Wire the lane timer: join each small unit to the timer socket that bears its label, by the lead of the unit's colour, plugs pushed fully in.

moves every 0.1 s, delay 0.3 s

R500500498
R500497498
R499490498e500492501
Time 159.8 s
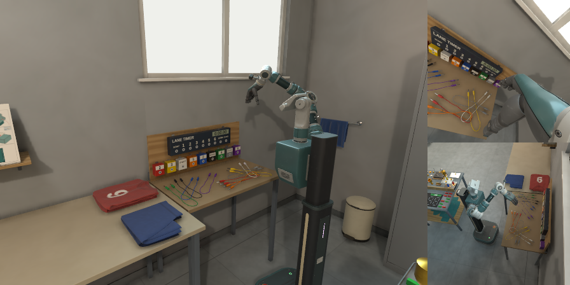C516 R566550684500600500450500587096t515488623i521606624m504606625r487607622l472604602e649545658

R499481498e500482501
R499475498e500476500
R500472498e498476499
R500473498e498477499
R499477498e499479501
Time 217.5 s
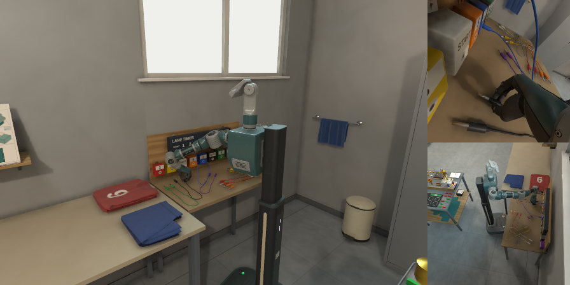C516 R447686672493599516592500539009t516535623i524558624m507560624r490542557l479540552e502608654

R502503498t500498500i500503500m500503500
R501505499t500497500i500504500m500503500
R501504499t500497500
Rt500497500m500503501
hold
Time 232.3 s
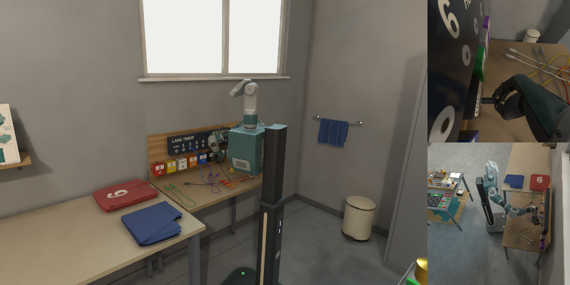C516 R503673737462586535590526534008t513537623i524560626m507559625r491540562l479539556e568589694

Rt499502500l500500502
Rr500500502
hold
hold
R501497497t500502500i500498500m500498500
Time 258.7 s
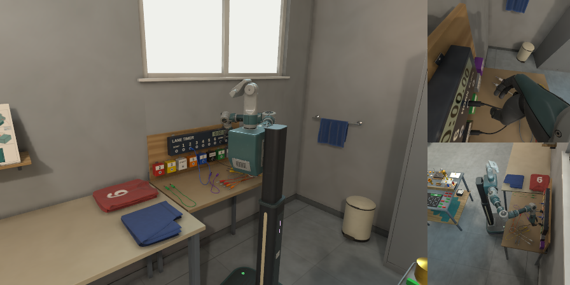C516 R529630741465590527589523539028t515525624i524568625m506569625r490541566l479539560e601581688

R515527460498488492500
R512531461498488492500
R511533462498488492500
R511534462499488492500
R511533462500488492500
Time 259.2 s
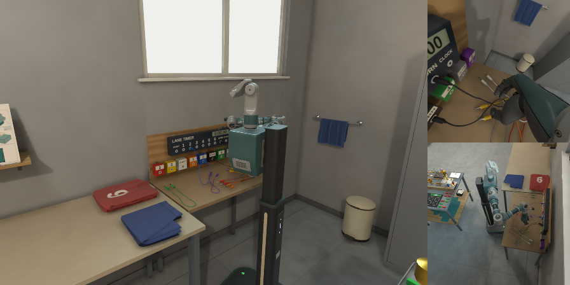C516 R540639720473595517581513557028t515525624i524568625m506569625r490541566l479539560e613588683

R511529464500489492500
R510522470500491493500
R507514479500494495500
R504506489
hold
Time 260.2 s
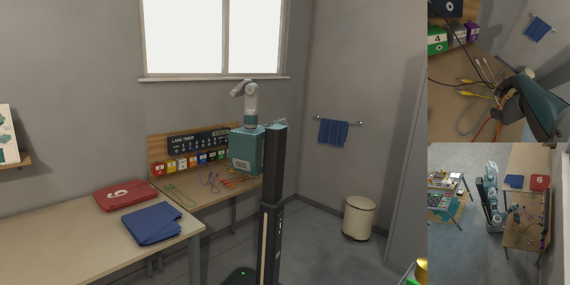C516 R547658698487598512566500575028t515525624i524568625m506569625r490541566l479539560e616591681

R489507532497486497500
R487508537497484496500
R491509530498485496500
R497509517499488497500
R501505506500493499500
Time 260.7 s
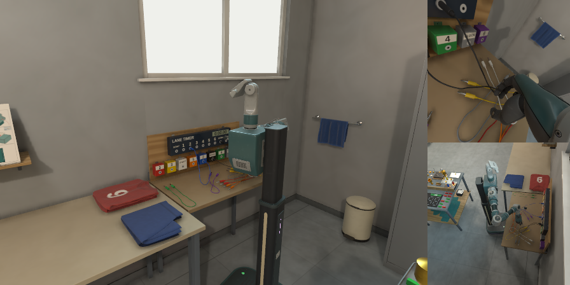C516 R544661707489599506554501584028t515525624i524568625m506569625r490541566l479539560e615591682

R501501501500497500500
hold
hold
R500499498
hold
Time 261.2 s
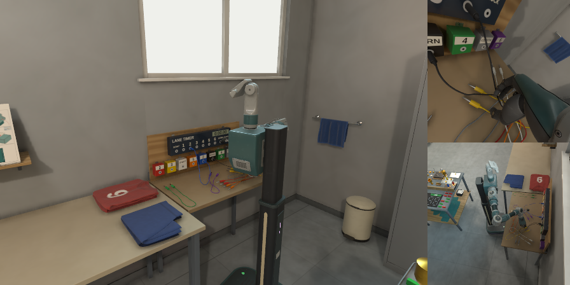C516 R543664714492600503541500591028t515525624i524568625m506569625r490541566l479539560e615591681

hold
hold
hold
R491500500t500504500i500496500m500496500
R483500500e483494510
R480502500m500496500
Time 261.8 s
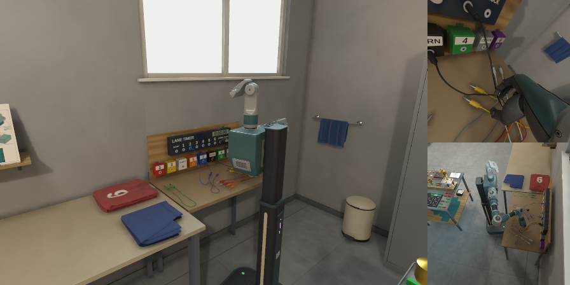C516 R543664714492600503541500591028t515525624i524568625m506569625r490541566l479539560e615591681

R484506500t500503500i500496500m500496500
R490515499t500503500i500496500m500496500
R495523499t500503500i500496500m500496500
R499528499t500503500i500496500m500496500
R500528499t500503500i500496500m500496500
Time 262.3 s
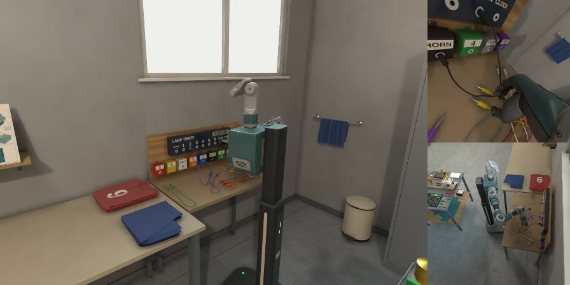C516 R535666715492600503541500591019t515530624i524563625m506563625r490541566l479539560e606589686

R500527498t500503500i500496500m500496500
R500525499t500504500m500497500
R503516505
R505506510t500501500
R505502508t500506498i499496499m500496499r500500499l500500499
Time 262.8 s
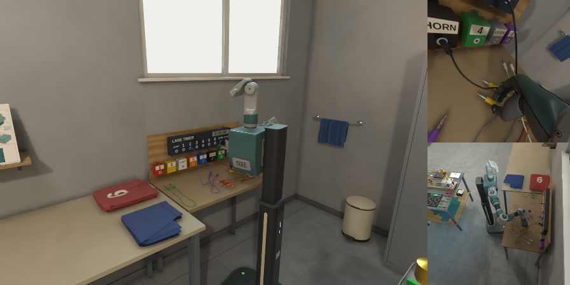C516 R534680715492600503541500591008t516534624i524557625m506557625r490541566l479539560e600592689

R502502502t499500500i499500500m500499500r500499500l500501500
R500502499t500507498i499497499m500497499r500500499l500500499
Rt500498501i500502501m500502501r500500501l500500501
Rt500502500i500499500m500499500r500501500l501500500
Rt501507498i499496499m499496498r500500498l500500498
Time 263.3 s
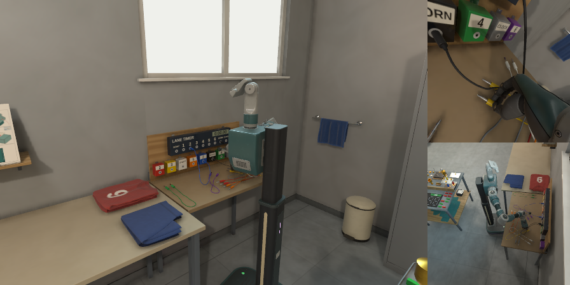C516 R536684718492600503541501591001t515538623i523554625m506554625r490540566l479539559e600593689

Rt500499501i500501500m500501500r500499500l501500500
Rm500503501r500500501l500500501
Ri501503501
hold
hold
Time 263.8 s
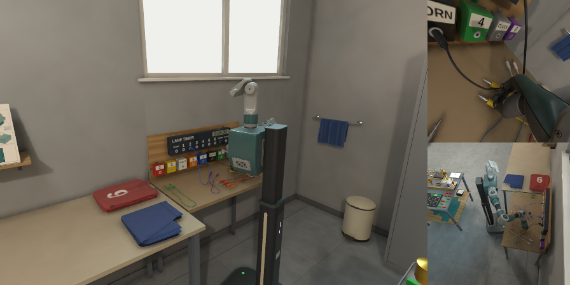C516 R536684718492600503541500591000t515541623i523554625m506553624r490540565l479539559e600593689

R500500499t500495500i500504500m500504500
R500501499t500489500i500510500m500510500
R500502499
R500502498
R500503498
R500504498
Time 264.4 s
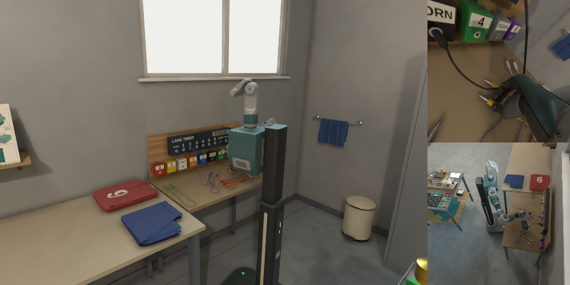C516 R536685718492600503541500591015t515532624i524562625m506562625r490541566l479539560e599593689

R501505499
R501505499
R500505498
R500504498
hold
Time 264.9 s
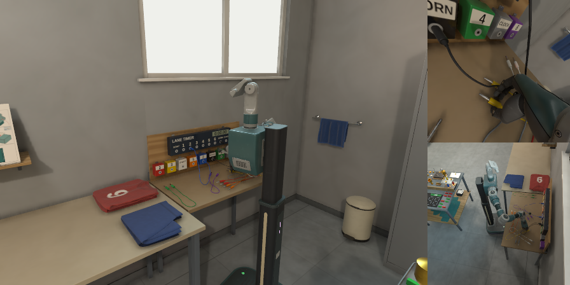C516 R536687718492600503541500591023t515528624i524566626m506566625r490541566l479539560e598594689

hold
R501502497501499500500t500505500i500494500m500497501
R502501497
R502501497501499500500t500505500i500494500m500496501
R501502497t500505500i500494500m500496501
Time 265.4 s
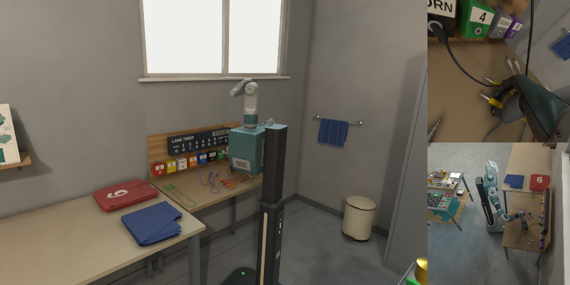C516 R536688718492600504541500591023t515528624i524566626m506566625r490541566l479539560e598594689

Rt500504500i500494500m500495500
R500502497500500500500t499499500i500499499m500495500
Rm500495500
Rt500509498i499493498m500497499r500500499l500500499
Rt501517495i498489497m500495497r500500497l500500497
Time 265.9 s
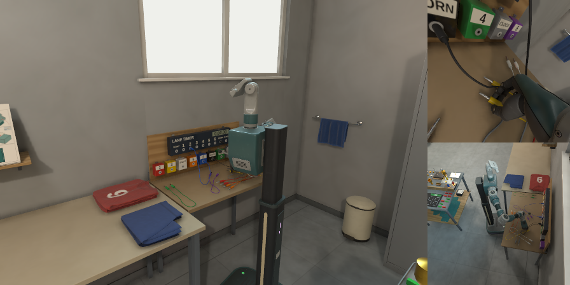C516 R536687718492600505540498592012t516533625i524559627m506560625r490541566l479539560e599594689

Rt502524492i497486496m499492496l501500497
Rr500500497
Rt502522492r500500497l501501497
R502502498
R502500496r500500497
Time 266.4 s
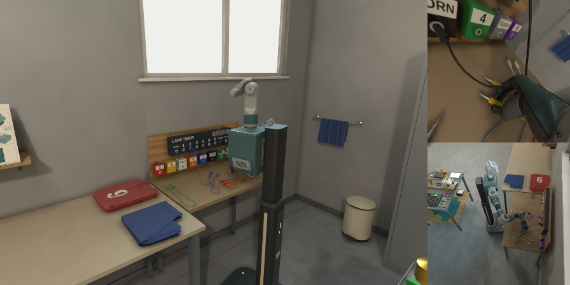C516 R536687718492600505540498592010t515533625i524557626m506558625r490540564l479539557e598594689

R504497493r500500497l500500498
R507493489
R509489487r500501497l500500498
R510484486
R511480485
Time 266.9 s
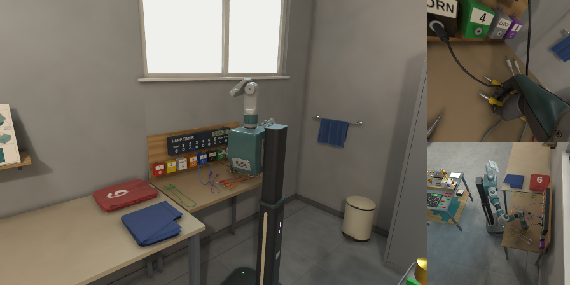C516 R537687716492600505540499592009t515534624i524557626m506558625r490540560l479540554e601594688

R508476488500501502500r500501498l500501499
R505472492500502505500
R502463493500502506500
R500454492499503507500r499501499l500501499
R495450489499503508500
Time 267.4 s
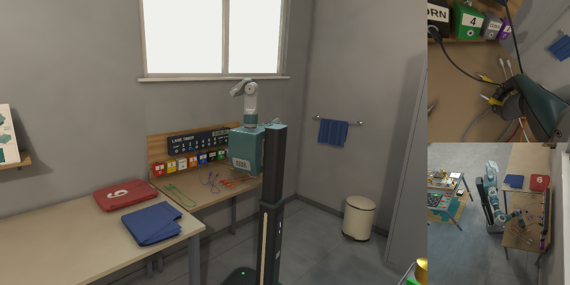C516 R541677710490599505540499591009t514534624i524557626m506559625r490542557l479541552e611592684

R491451487500503508500
R486454486500503508500
R481456485500503508500
R474460484500503507500
R468464483500502507500
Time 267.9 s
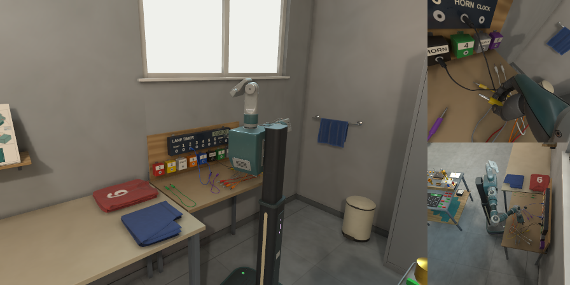C516 R539654706477597506545506589009t514534624i524557626m506559625r490543556l478542551e620590678

R462470484500502508500
R459475485500503508500
R456481487500503508500
R454485489500503508500e458485515
R452491491501503508500
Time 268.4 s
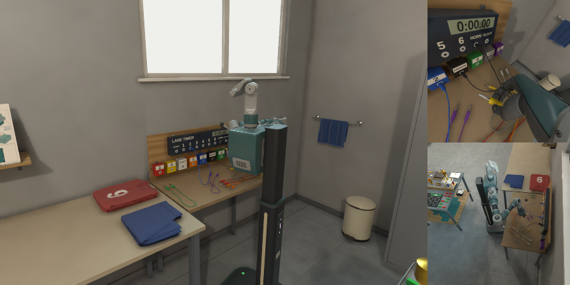C516 R523635698464593507548512587009t514534624i524557626m506559625r490543556l478542551e607586686

R451493495501503508500
R450498498500503508500
R450500503501503508500
R451502507501502508500
R454503510501502508500
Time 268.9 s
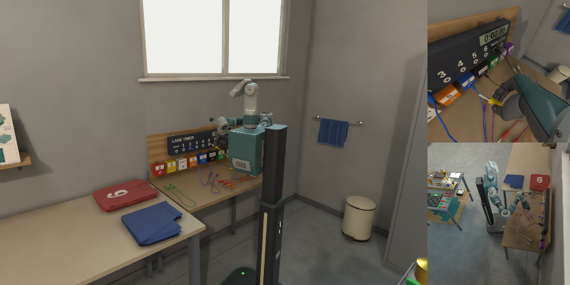C516 R498629694452587509550519584009t514534624i524557626m506559625r490543556l478542551e584580692

R463504511501503508500
R473504510501503506500
R489506508499504501500
R501509507497506497500
R507511506495508494500e492498499
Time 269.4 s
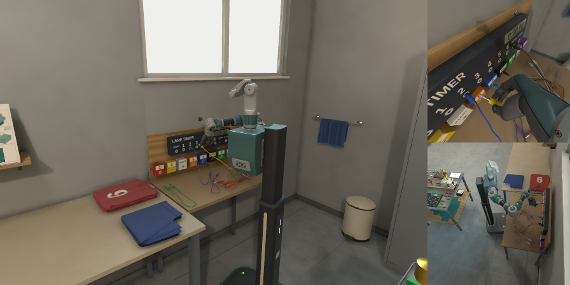C516 R474631699441580513552525582009t514534624i524557626m506559625r490543556l478542551e567582693

R508512506494510493500
R508511506493511492500
R507512506492511492500
R507510506493509493500
R506509505494507495500
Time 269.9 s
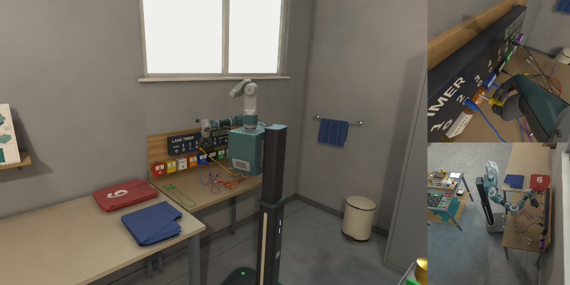C516 R475636703449585514564526572009t514534624i524557626m506559625r490543556l478542551e562582693

R504505502497504497500
hold
hold
hold
hold
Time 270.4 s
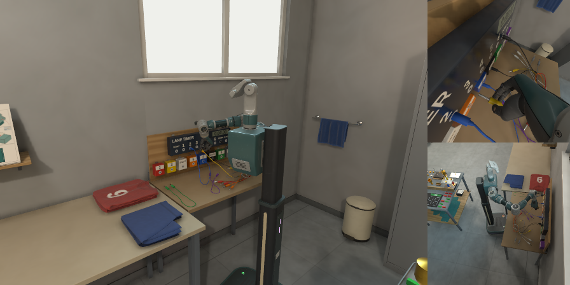C516 R478641706459591511575526561009t514534624i524557626m506559625r490543556l478542551e559583692

hold
R496497504497501498500
R493495509493501496500
R491494511492501494500
R492495509493501494500
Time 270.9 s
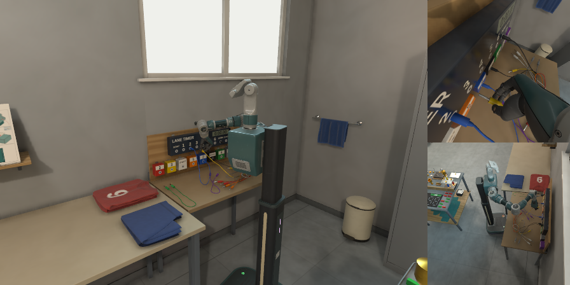C516 R478641707460591510576526560009t514534624i524557626m506559625r490543556l478542551e559583692

R494496506495501497500
R496498504498500499500
R498499503
R498499502
hold
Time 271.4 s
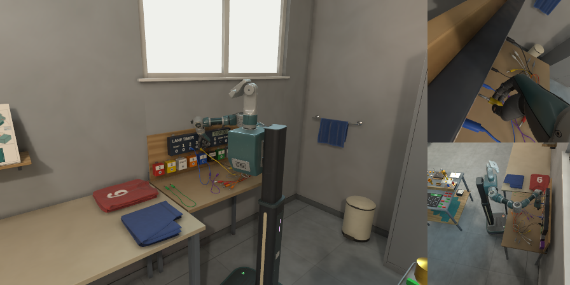C516 R474639712468595501578526556009t514534624i524557626m506559625r490543556l478542551e552582691

R499499499
hold
hold
hold
R500498500502501501500
